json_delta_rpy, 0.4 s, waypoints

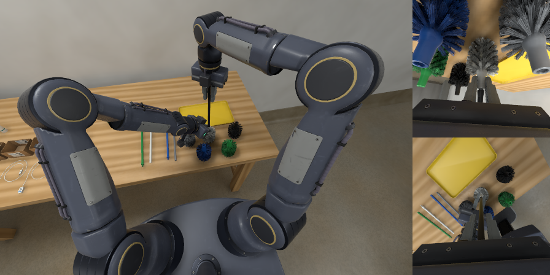R 486 -117 1129, -1 0 -100, -59 -81 0, 19. L 485 -115 938, 35 -60 -72, 87 50 0, 15. Camera 43 -15 1533, 55 -11 -83, -20 -98 0

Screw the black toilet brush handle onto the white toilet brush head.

{"right": {"position": {"x": 0.7, "y": 0.2, "z": 0.9}, "rotation": {"roll": 0.1, "pitch": 0.0, "yaw": -0.1}, "grip": 0.00}, "left": {"position": {"x": -0.2, "y": 0.2, "z": -0.2}, "rotation": {"roll": 0.0, "pitch": -0.3, "yaw": -0.1}, "grip": 0.00}}
